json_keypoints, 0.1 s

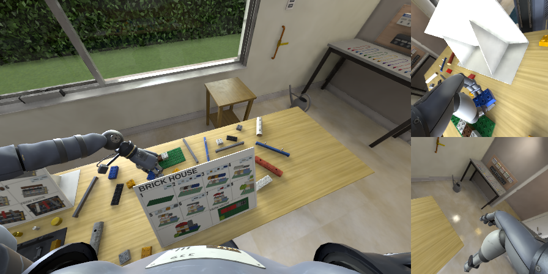R 477 -698 487, 0 0 -100, 69 -72 0, 96, tips 15 -12 123, 21 106 124, 4 106 125, -13 107 122, -28 104 102. L 405 240 84, 0 0 -100, 22 98 0, 25, tips 15 -27 124, 21 -67 125, 5 -67 125, -10 -43 56, -22 -41 51. Base. Head 0 52. Camera 126 0 697, 62 0 -78, 0 -100 0
{"right": {"points": [477.0, -697.1, 606.6, 436.8, -655.8, 486.5, 517.2, -739.4, 486.8], "thumb": [15.0, -12.0, 123.1], "index": [21.1, 105.7, 124.2], "middle": [4.0, 106.2, 125.3], "ring": [-12.5, 106.7, 121.6], "little": [-28.1, 104.4, 102.2]}, "left": {"points": [405.9, 240.6, 203.8, 410.3, 262.3, 83.8, 400.6, 218.5, 83.9], "thumb": [14.7, -27.0, 123.9], "index": [20.8, -67.2, 125.3], "middle": [4.7, -66.6, 124.6], "ring": [-9.8, -43.0, 55.8], "little": [-21.6, -41.4, 51.2]}, "base": [0.0, 0.0, 0.000], "head": [0.001, 0.900]}

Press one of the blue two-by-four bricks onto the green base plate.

{"right": {"points": [477.0, -697.4, 606.4, 436.8, -656.1, 486.3, 517.2, -739.8, 486.6]}, "left": {"points": [418.0, 235.6, 202.7, 418.3, 250.5, 82.7, 416.8, 220.3, 82.8], "thumb": [19.1, -69.1, 102.8], "index": [20.0, -41.9, 115.3], "middle": [5.0, -45.1, 114.7], "ring": [-9.9, -43.3, 55.6], "little": [-21.2, -41.5, 51.2]}}
